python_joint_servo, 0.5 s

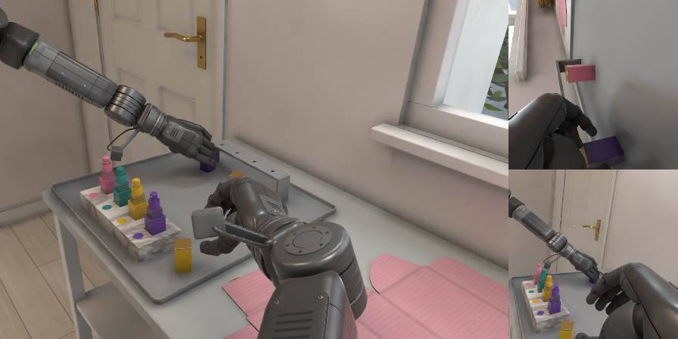R joints 57 78 -54 114 148 -38 -41, 431 -184 158, -9 71 -70, 66 57 50, 36, tips 15 21 124, 21 72 125, 4 72 125, -12 73 122, -28 75 109. L joints 110 37 -131 81 50 0 -6, 699 195 38, 74 12 -66, -16 99 0, 23, tips 15 -21 124, 15 -74 126, 6 -43 74, -10 -41 65, -22 -40 58. Torso joints 185. Base. Camera 149 -551 472, 62 65 -44, 74 -67 5
right.servo_j([0.994, 1.358, -0.939, 1.996, 2.576, -0.668, -0.708])
right.gripper.move(0.036)
right.move_thumb(0.015, 0.021, 0.124)
right.move_index(0.021, 0.072, 0.125)
right.move_middle(0.004, 0.072, 0.125)
right.move_ring(-0.012, 0.073, 0.122)
right.move_little(-0.028, 0.075, 0.109)
left.servo_j([1.923, 0.654, -2.294, 1.408, 0.875, 0.008, -0.105])
left.gripper.move(0.023)
left.move_thumb(0.015, -0.021, 0.124)
left.move_index(0.015, -0.074, 0.126)
left.move_middle(0.006, -0.043, 0.074)
left.move_ring(-0.010, -0.041, 0.065)
left.move_little(-0.022, -0.040, 0.058)
torso.move(0.185)
base.move(0.000, 0.000, 0.000)

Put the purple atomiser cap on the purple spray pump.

right.servo_j([0.993, 1.359, -0.939, 1.996, 2.577, -0.667, -0.710])
right.gripper.move(0.037)
right.move_thumb(0.015, 0.021, 0.125)
right.move_index(0.021, 0.072, 0.126)
right.move_little(-0.027, 0.075, 0.109)
left.servo_j([2.054, 0.462, -2.562, 1.195, 0.192, 0.312, 0.982])
left.move_ring(-0.010, -0.040, 0.066)
left.move_little(-0.021, -0.039, 0.060)
